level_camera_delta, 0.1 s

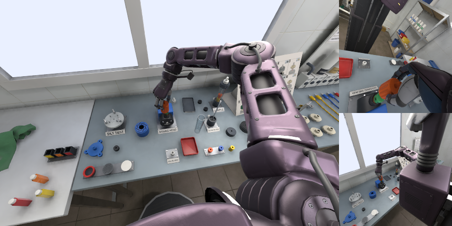R -23 432 385, 0 100 0, -61 0 -79, 33, tips 11 16 104, 20 61 105, 5 62 105, -9 36 47, -18 35 42. Base. Head -18 52. Camera 619, 0 79 61, 100 0 0

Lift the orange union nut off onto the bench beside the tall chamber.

R480499459500529500485t503517497i499492498m500492497r500500500l500500500 B500500500 E500500
